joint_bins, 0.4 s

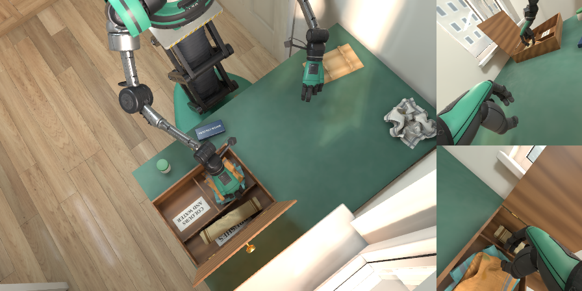R joints 42 29 -36 69 30 -52 19, 644 -252 867, 7 0 -100, 100 4 7, 24, tips 15 27 125, 23 66 126, 6 66 125, -10 40 66, -21 39 60. L joints 21 46 -27 98 71 -46 -29, 523 193 904, 19 -17 -97, -69 68 -26, 30, tips 14 -24 125, 24 -69 126, 6 -69 126, -10 -40 66, -22 -39 59. Torso joints 333. Base. Camera 951 -352 2203, -34 11 -93, 59 80 -12

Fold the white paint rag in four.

122 141 129 165 123 118 145 68 128 127 128 128 130 128 128 129 128 128 128 128 128 128 128 128 128 128 127 128 128 127 79 128 128 128 128 128 128 128 128 128 128 128 128 128 128 128 128 128 128 128
